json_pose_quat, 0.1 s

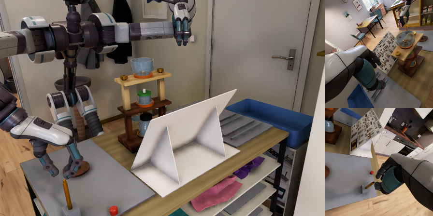R 922 -417 182, 0 0 -100, 55 83 0, 13, tips 22 42 152, 30 74 153, 6 77 154. L 652 282 422, 0 0 -100, -86 50 0, 59, tips 21 -18 153, 34 -98 154, 9 -98 154. Base. Camera 1548 -568 588, -72 58 -38, 64 77 -3
{"right": {"position": [0.922, -0.417, 0.182], "rotation": [0.001, -0.288, -0.958, 0.000], "gripper": 0.013, "thumb": [0.022, 0.042, 0.152], "index": [0.030, 0.074, 0.153], "middle": [0.006, 0.077, 0.154]}, "left": {"position": [0.652, 0.282, 0.422], "rotation": [0.000, 0.498, -0.867, -0.001], "gripper": 0.059, "thumb": [0.021, -0.018, 0.153], "index": [0.034, -0.098, 0.154], "middle": [0.009, -0.098, 0.154]}, "base": [0.000, 0.000, 0.000]}

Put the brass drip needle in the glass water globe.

{"right": {"position": [0.921, -0.416, 0.184], "rotation": [-0.001, -0.288, -0.957, 0.000], "gripper": 0.024, "thumb": [0.022, 0.035, 0.154], "index": [0.030, 0.080, 0.154], "middle": [0.006, 0.081, 0.154]}, "left": {"position": [0.651, 0.282, 0.423], "gripper": 0.060}}
